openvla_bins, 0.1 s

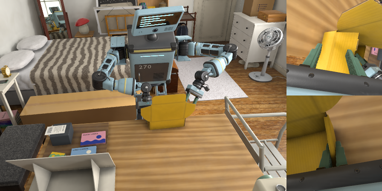R 34 157 1478, 8 100 -3, -99 8 -9, 9. L 296 60 1461, -42 90 -6, -82 -41 -40, 57. Base. Camera 1767, -3 -84 -54

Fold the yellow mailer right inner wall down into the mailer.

128 128 128 128 128 128 15 128 128 128 128 128 128 131 128 128 128
